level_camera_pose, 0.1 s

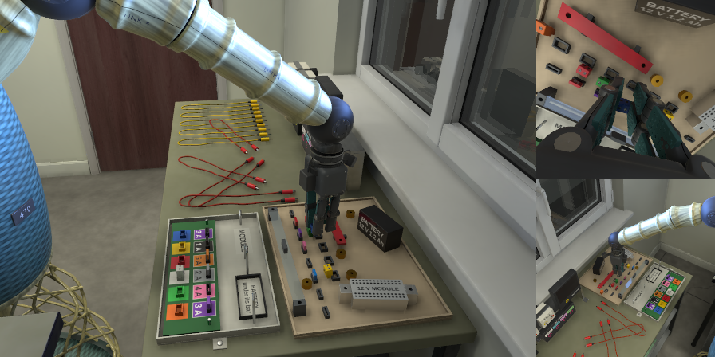R 113 547 734, 0 100 0, 39 0 -92, 17. Base. Camera 620, 0 51 86, 100 0 0
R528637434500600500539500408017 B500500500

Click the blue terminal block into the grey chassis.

R523627434500600500537500407000
